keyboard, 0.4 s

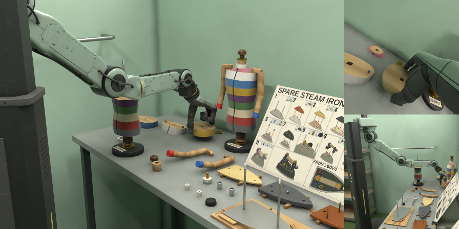R 107 548 1739, -4 100 6, 83 0 56, 57, tips 19 4 149, 19 109 150, 8 52 78, -13 49 70. Base. Camera 598, -1 27 96, 100 2 0

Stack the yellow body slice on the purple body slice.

> a36 r53 s12 e1 x14 middle 0 1 -2 ring 0 2 -1
